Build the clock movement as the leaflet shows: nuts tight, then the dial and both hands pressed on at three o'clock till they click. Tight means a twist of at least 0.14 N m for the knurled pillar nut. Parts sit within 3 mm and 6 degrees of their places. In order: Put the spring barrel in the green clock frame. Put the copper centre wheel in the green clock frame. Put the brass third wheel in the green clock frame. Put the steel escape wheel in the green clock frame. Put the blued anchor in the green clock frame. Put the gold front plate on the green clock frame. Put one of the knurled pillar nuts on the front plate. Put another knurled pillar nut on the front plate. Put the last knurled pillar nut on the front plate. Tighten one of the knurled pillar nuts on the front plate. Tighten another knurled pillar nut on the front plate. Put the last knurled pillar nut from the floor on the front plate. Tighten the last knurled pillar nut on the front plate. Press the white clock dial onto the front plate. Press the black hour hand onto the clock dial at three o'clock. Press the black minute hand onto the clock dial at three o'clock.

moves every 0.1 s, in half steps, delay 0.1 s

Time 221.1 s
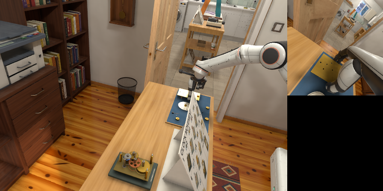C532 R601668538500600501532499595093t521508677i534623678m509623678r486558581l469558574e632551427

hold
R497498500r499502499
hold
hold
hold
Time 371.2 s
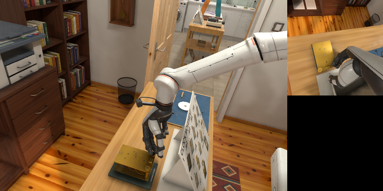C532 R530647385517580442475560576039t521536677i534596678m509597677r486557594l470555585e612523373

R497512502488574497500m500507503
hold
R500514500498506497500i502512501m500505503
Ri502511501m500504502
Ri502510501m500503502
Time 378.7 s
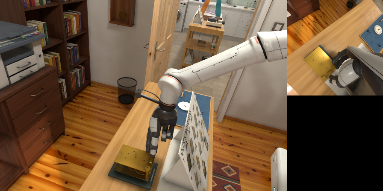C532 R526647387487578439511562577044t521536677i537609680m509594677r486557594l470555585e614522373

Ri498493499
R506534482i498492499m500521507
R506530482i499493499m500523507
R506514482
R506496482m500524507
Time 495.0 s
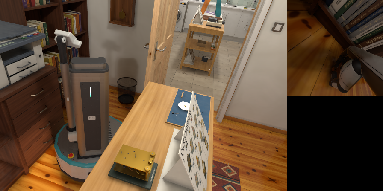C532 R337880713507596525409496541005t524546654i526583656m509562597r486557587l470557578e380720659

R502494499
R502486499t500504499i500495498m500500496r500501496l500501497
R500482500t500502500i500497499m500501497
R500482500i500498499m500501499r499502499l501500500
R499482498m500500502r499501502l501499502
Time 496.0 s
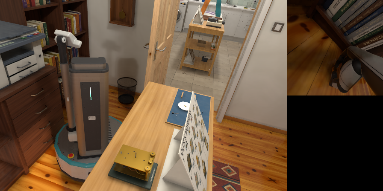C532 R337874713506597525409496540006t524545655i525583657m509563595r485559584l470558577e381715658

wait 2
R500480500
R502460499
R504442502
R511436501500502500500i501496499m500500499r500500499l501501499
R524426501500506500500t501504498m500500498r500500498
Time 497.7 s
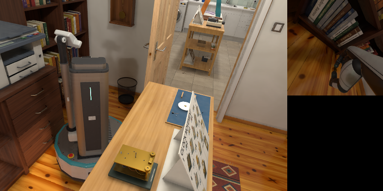C532 R362838713510597524416495554006t524545654i526582656m509564590r486560580l469559573e398679650

Rt500502499m500499503r500500502l501499502
R502496499i500498499m500499504r500499503l501499503
R515486496m500499505r500499504l501499503
R529472492l501499503
R546454487
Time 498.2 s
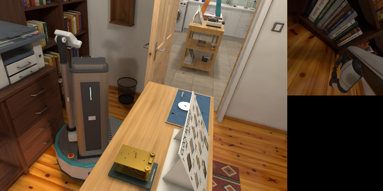C532 R364836712511596524416496554006t524545655i525583656m509563594r486559584l469558576e399678649

R560440483499502498500t501503499r500500501
R569430481i501497499
R571430479t501504499m500500499r500500499l500501499
R572430478496502498500i501496498m500500497r499501497l500501498
R575428479t500505498i500495498m500501496r499501496l500501497
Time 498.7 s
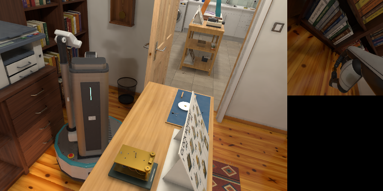C532 R381818707511596524416496555006t525545654i526583657m510563595r486559584l469558577e410664639

R573430480m500501496l500501497
R573430480r500501497
R575430479498502497500t501505498i501495498m500500498l500501498
R575430479
R575430479496502498500
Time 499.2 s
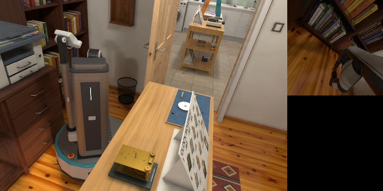C532 R401799701512596524417497555006t524546654i526583657m510564590r486561580l469559573e422650619

R575430479
R575430479498502497500
R577430477496504495500
R575432479
R575432479
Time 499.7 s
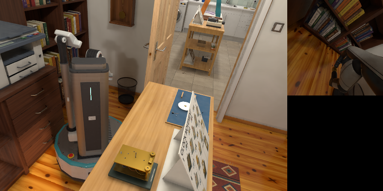C532 R421779694513596523418498557006t525546654i526583657m510563589r486561580l468560572e425642598

R577432477
R577430477495502497500
R575434479
R571440479
R557454482496502498500
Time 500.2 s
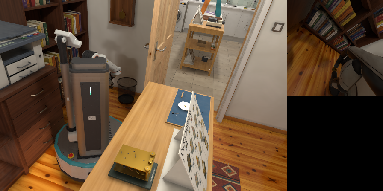C532 R440760688514596522418499557006t525546654i526583657m510563589r486561580l468560572e423641584

R541472488
R523486494
hold
Rt500504499
Rt500502500i500497499m500500501l501499501
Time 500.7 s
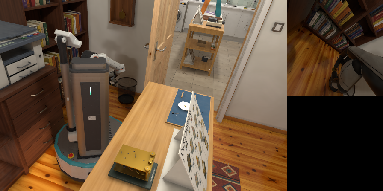C532 R448754686515597521418500558006t525546654i526583657m510563589r486561580l468560572e422641581

Ri500498499m500500503r500499502l501499502
Rm500499505r500499504l501498503
Rr500499504l501499503
R502502499m500499503r500499503l501499503
hold
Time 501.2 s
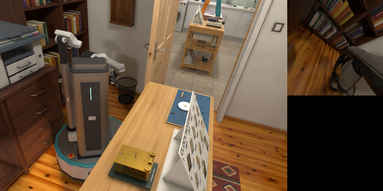C532 R448754686515597521418500558006t524545655i525583657m510562594r486559584l469558576e422641581

hold
hold
R502498499
R502494499
R502488499e500488500
R502482499m499500501r500500501e501478502
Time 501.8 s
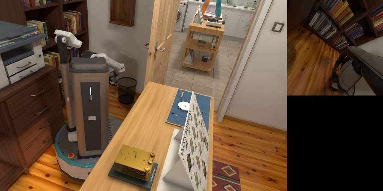C532 R448754686515597521418500558006t524545655i525583657m510562595r486559585l469557577e422641581

R502476499e501472502
R502470499e501468502
R502464499e501462502
R502458499e500458500
R502452499e499458498
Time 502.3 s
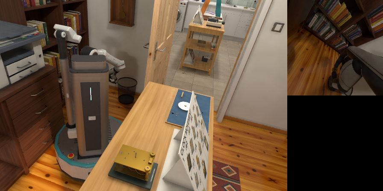C532 R448745686515597521418500558006t524545655i525583657m509562596r486559586l469557577e422633581

R503448500e496460495
R503454500e499462498
R502462499e500460500
R502464499e501460502
R502462499e501460502
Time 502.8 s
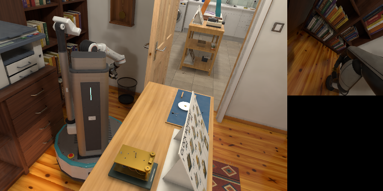C532 R448732686515597521418500558006t524545655i525583657m509562596r486559586l469557577e421621580

R502460499e501460502
R502460499e500458500
R503462500e501460502
R502464499e501460502
R502462499e500460500
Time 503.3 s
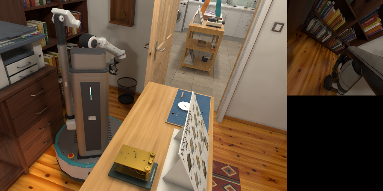C532 R448721686515597521418500558006t524545655i525583657m509562596r486559586l469557577e421610581

R502460499e500460500
R502460499e500460500
R502458499e500460500
R502460499e500460500
R503462500e501460502
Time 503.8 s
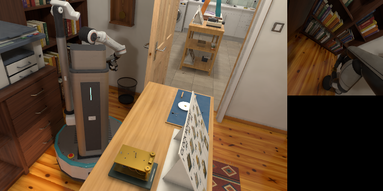C532 R448710686515597521419500558006t524545655i525583657m509562596r486559586l469557577e421599580

R503462500e501460502
R502462499e500460500
R502462499e500460500
R502462499e501460502
R502460499e500460500
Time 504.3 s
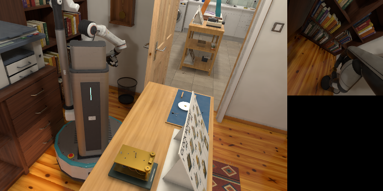C532 R448699686515597521419500558006t524545655i525583657m509562596r486559586l469557577e421588581

R502460499e500460500
R502460499e500460500
R503464498e501460502
R503460498e500460500
R503462500e501460502
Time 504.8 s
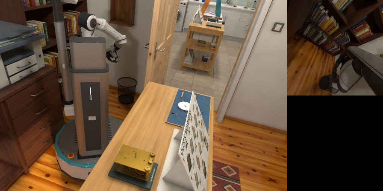C532 R448688686515597521418500558006t524545655i525583657m509562596r486559586l469557577e421577580

R503462500e501460502
R502460499e500460500
R502458499e499460498
R502462499e500460500
R503462498e501460502
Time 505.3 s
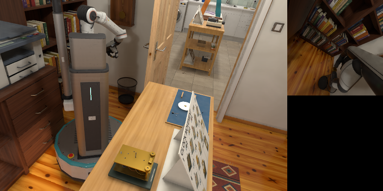C532 R448677686515597521419500558006t524545655i525583657m509562596r486559586l469557577e421566580

R503462498e501460502
R502462499e501460502
R502460499e500460500
R502460499e500460500
R504462499e501460502
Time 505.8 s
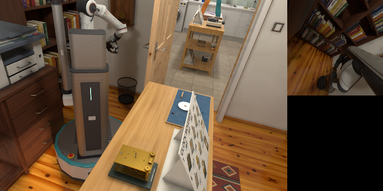C532 R447666686515597521418500558006t524545655i525583657m509562596r486559586l469557577e421555581

R504462499e501460502
R502466499e501460502
R502470499e504460505
R503478498e504466505
R503484498e501478502
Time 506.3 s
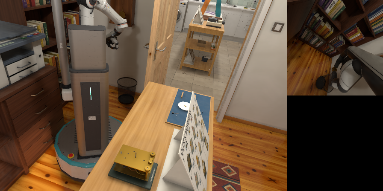C532 R448656686515597521418500558006t524545655i525583657m509562596r486559586l469557577e422544581

R502490499e500490500
hold
hold
hold
R503494498
R503486498e500486500
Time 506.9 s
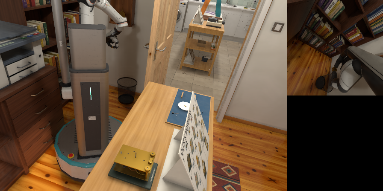C532 R448655686515597521418500558006t524545655i525583657m509562596r486559586l469557577e422541581

R503474498e501470502
R503462500e501460502
R502454499e499460498
R503450498e496460495
R503454498e499460498
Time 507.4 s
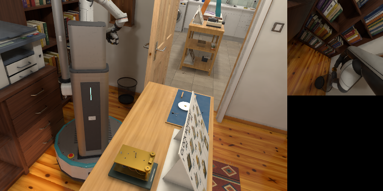C532 R447645686515597521418500558006t524545655i525583657m509562596r486559586l469557577e422533581

R503460500e501460502
R503462500e501460502
R503460498e500460500
R503460498e500460500
R502460499e500460500
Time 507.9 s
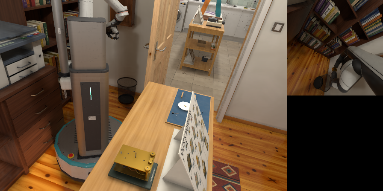C532 R448633686515597521419500558006t524545655i525583657m509562596r486559586l469557577e421522581

R502464499e501460502
R503464498e501460502
R503460498e500460500
R503460498e500460500
R504464499e502460503
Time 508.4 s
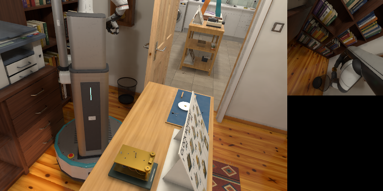C532 R447622686515597521419500558006t524545655i525583657m509562596r486559586l469557577e421511580

R504474499e505460509
R502488499e504476505
hold
hold
hold
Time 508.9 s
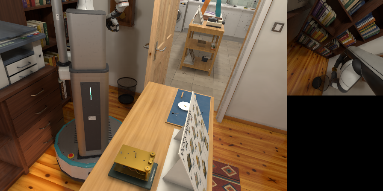C532 R447618686515597520419500558006t524545655i525583657m509562596r486559586l469557577e422504582

hold
hold
B497501499
B490505497
B480510494
B470516491
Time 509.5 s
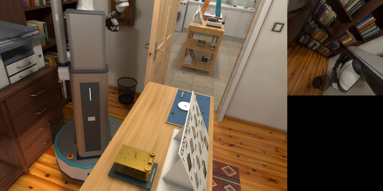C532 R448618683515597520419501558006t524545655i525583657m509562596r486559586l469557577e421504579

B462521488
B455524486
R504500499 B450527484
B446529483
B443531482
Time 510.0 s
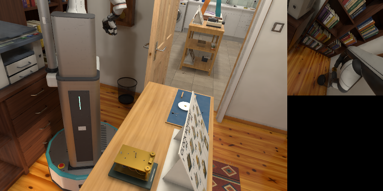C532 R446618655516597520422500563006t524545655i525583657m509562596r486559586l469557577e415504555

B443531482
B444530483
B447528484
B451525485
B458521487
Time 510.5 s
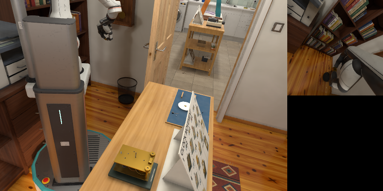C532 R443617620517597519426500568006t524545655i525583657m509562596r486559586l469557577e405504523

B466517489
B474513492
B484508496
B493503498
B499500496
